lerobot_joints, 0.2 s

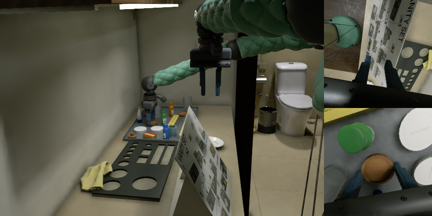R joints 53 68 -70 79 79 -72 28, 747 -691 26, 0 0 -100, 31 95 0, 66. L joints 103 39 -96 128 100 -86 -16, 568 53 382, 0 0 -100, 97 -24 -1, 30. Torso joints 855. Base. Camera 740 921 620, -3 -95 -31, -100 5 -4
{"right_j1.pos": 52.7, "right_j2.pos": 68.4, "right_j3.pos": -69.8, "right_j4.pos": 79.0, "right_j5.pos": 79.2, "right_j6.pos": -72.4, "right_j7.pos": 28.1, "right_grip.pos": 60, "left_j1.pos": 103.4, "left_j2.pos": 38.9, "left_j3.pos": -95.6, "left_j4.pos": 127.8, "left_j5.pos": 99.8, "left_j6.pos": -86.0, "left_j7.pos": -16.0, "left_grip.pos": 27, "t1.pos": 855.0, "forward.pos": 0.0, "left.pos": 0.0, "turn_left.pos": 0.0}

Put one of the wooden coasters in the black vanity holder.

{"right_j1.pos": 53.0, "right_j2.pos": 68.6, "right_j3.pos": -69.6, "right_j4.pos": 79.4, "right_j5.pos": 79.3, "right_j6.pos": -73.0, "right_j7.pos": 28.2, "right_grip.pos": 54, "left_j1.pos": 103.4, "left_j2.pos": 38.9, "left_j3.pos": -95.6, "left_j4.pos": 127.8, "left_j5.pos": 99.8, "left_j6.pos": -86.0, "left_j7.pos": -16.0, "left_grip.pos": 27, "t1.pos": 855.1, "forward.pos": 0.1, "left.pos": -0.1, "turn_left.pos": 0.0}
